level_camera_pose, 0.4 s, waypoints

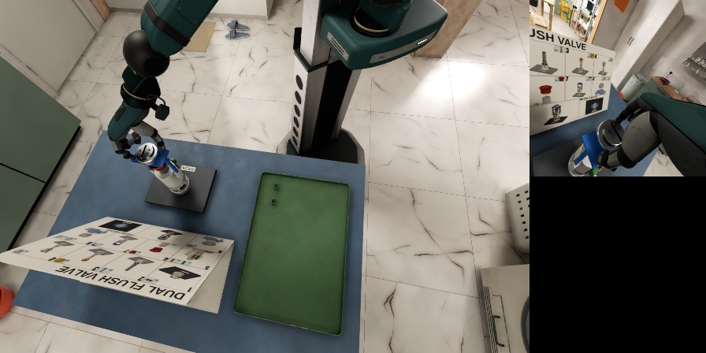R -327 498 293, 4 99 -15, -95 -1 -32, 39, tips 15 8 124, 15 82 126, 7 43 69. Base. Camera 1582, -7 91 40, 100 7 0
R418625323504599485405499468039t500500500i500500500m500500500 B500500500

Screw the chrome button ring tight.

R419625322470594518447499415038t500504500m499500505
